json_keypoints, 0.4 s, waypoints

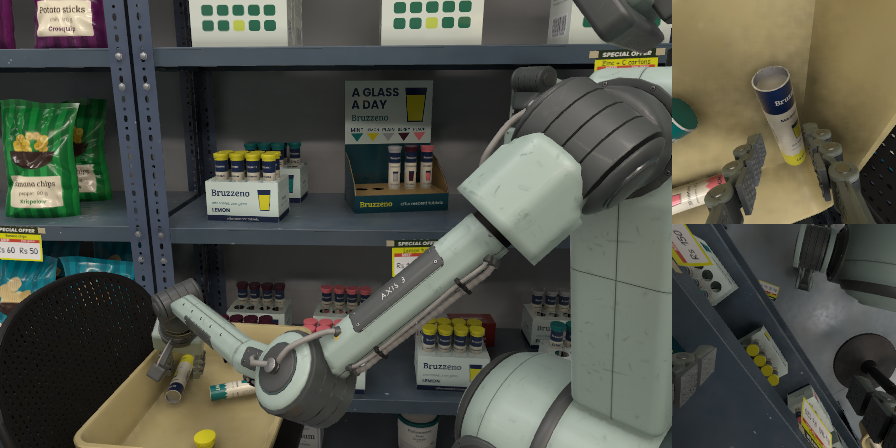R 356 -215 791, 0 0 -100, 0 100 0, 116. L 733 315 506, 53 -22 -82, 61 77 19, 39. Camera -111 674 1028, 72 -64 -26, -67 -75 0
{"right": {"points": [355.7, -214.9, 911.0, 355.8, -283.0, 791.0, 355.7, -147.0, 791.0]}, "left": {"points": [668.9, 342.0, 603.8, 751.0, 338.0, 511.5, 715.1, 292.5, 500.4]}}

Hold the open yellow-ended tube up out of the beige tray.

{"right": {"points": [355.7, -215.1, 910.9, 355.8, -283.1, 790.9, 355.8, -147.1, 790.9]}, "left": {"points": [672.6, 340.6, 589.3, 749.4, 329.8, 495.6, 725.1, 299.1, 487.7]}}
